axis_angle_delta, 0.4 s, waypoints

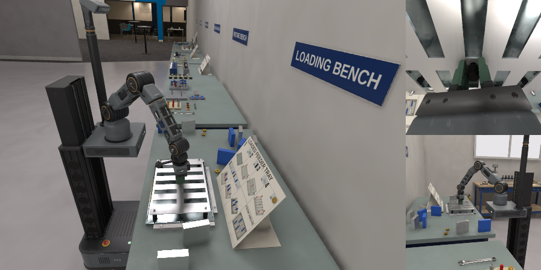R 426 -307 68, 1 0 -100, -23 97 0, 22. Base. Camera 457 -1162 779, 7 88 -47, 100 -6 4

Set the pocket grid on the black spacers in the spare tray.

position: 0.2 -0.1 -0.3; rotation: -0.30 -0.72 -0.63 0.1; gripper: 0.0
base: 0.0 0.0 0.0
